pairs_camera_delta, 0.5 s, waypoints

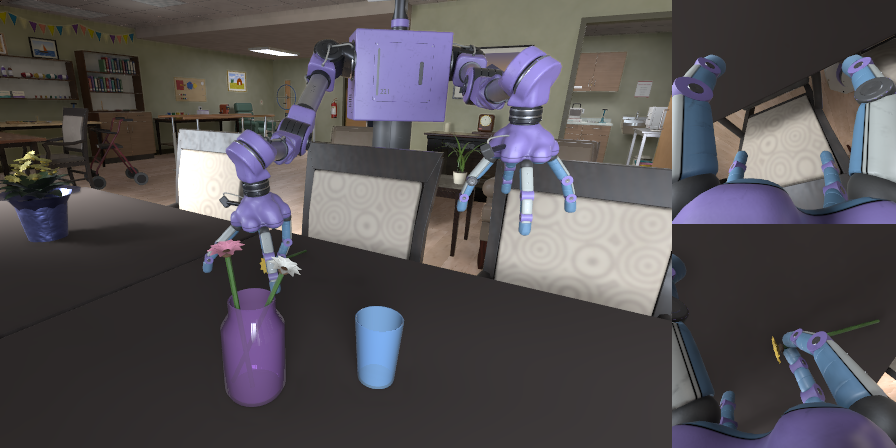R -164 92 932, 7 90 42, 96 -18 21, 136, tips 0 -141 158, 12 -1 179, -2 14 181, -140 0 160. L 393 -42 842, 9 90 43, -97 -2 24, 195, tips 0 110 179, 110 0 179, 0 -110 179, -110 0 179. Camera 1177, 2 -95 -31

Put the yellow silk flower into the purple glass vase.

R: position x=+18 y=-103 z=-174 rotation rx=-31.5 ry=-9.3 rz=+7.7 grip=-15 thumb thumb_x=+0 thumb_y=-1 thumb_z=+0 index index_x=-7 index_y=+5 index_z=-4 middle middle_x=+6 middle_y=-9 middle_z=-4 ring ring_x=+0 ring_y=+0 ring_z=+0 | L: position x=+0 y=+0 z=+0
